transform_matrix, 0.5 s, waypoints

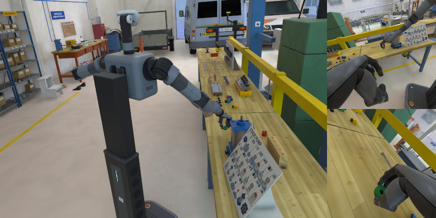R 646 -305 79, 0 0 -100, 89 -45 0, 30, tips 17 23 123, 25 68 124, 6 71 124, -14 43 56. L 332 381 393, -33 -28 -90, -64 77 0, 10, tips 18 -28 108, 26 -65 109, 6 -44 74, -13 -40 67. Base. Camera -863 -1082 933, 68 63 -38, 66 -75 -7
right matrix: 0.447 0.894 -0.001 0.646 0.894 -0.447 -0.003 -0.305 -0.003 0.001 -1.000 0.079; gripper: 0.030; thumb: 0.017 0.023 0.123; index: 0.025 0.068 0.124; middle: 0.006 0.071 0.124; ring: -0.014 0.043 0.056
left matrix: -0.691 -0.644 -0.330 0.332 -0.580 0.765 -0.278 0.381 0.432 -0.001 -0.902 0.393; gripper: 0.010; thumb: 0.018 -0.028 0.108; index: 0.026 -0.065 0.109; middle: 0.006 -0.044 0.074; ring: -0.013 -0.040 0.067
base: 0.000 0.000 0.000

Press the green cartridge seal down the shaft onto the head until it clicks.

right matrix: 0.704 0.710 -0.004 0.593 0.710 -0.704 -0.003 -0.362 -0.005 -0.001 -1.000 0.248; gripper: 0.015; thumb: 0.022 0.061 0.108; index: 0.024 0.050 0.118; middle: 0.006 0.051 0.116; ring: -0.013 0.043 0.056
left matrix: -0.691 -0.644 -0.329 0.332 -0.581 0.765 -0.278 0.381 0.431 -0.001 -0.902 0.393; ring: -0.013 -0.040 0.066
base: 0.000 0.000 -0.001
